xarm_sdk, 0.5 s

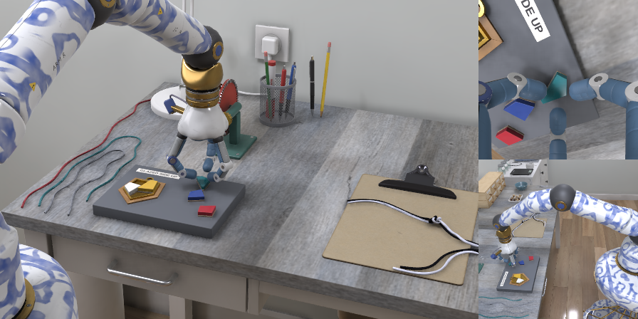R 649 -92 792, 0 0 -100, 54 -84 0, 26, tips 0 -21 133, 18 10 133, -18 10 133. Base. Camera -585 -537 1483, 86 26 -45, 30 -95 1
arm.set_servo_cartesian([648.8, -91.5, 792.0, 179.7, -0.1, 32.5])
arm.set_gripper_position(155)
arm.move_thumb(0.0, -21.3, 132.9)
arm.move_index(18.2, 10.3, 132.6)
arm.move_middle(-18.1, 10.1, 132.8)
base.move(0.0, 0.0, 0.0)

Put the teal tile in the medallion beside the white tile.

arm.set_servo_cartesian([648.9, -91.0, 782.2, 179.7, 0.1, 32.2])
arm.set_gripper_position(154)
arm.move_thumb(0.0, -21.0, 132.9)
arm.move_index(18.2, 10.4, 132.6)
arm.move_middle(-17.7, 10.1, 132.8)
base.move(0.1, 0.0, 0.0)
